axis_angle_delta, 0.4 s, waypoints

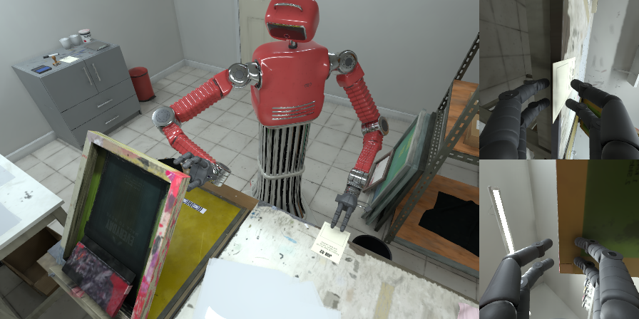R 517 -516 397, 50 -50 71, 50 -50 -70, 34, tips 18 -17 147, 18 33 149, -18 33 149, -18 -17 146. L 595 27 7, 66 -65 -38, 27 -26 93, 32, tips 18 25 146, 18 -23 147, -18 -23 147, -18 19 146. Camera 1097 -434 946, -72 12 -68, 21 98 -5

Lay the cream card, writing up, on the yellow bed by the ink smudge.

right position: 2.7 -2.7 -0.2; rotation: 0.87 0.49 -0.06 0.7; gripper: 2.0; index: 0.0 -1.5 -0.2; middle: 0.0 -1.6 -0.3; ring: 0.0 -0.1 0.1
left position: 0.0 -0.1 0.0; gripper: 1.6; thumb: 0.0 -0.8 0.0; index: 0.0 0.9 0.0; middle: 0.0 0.9 0.0; ring: 0.0 -0.8 0.0
